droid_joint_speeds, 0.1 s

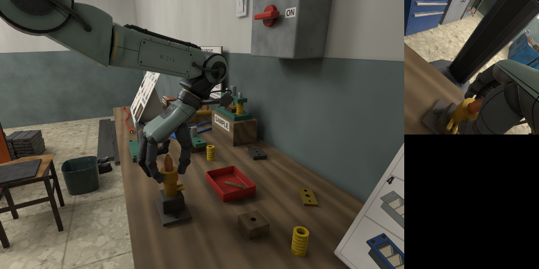R joints -32 42 33 5 -112 -171, 501 262 113, 0 0 -100, -92 -40 0, 39, tips 19 27 148, 31 84 150, 8 85 150, -13 48 80. Torso joints 827. Camera 562 -252 396, 4 93 -35, 100 -5 -3

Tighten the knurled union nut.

[0.00, 0.02, -0.04, 0.00, 0.02, 0.00, 0.72, -0.005, 0.016, 0.000, 0.000, -0.020, 0.000, 0.000, -0.029, 0.000, 0.000, 0.000, 0.000, 0.000]
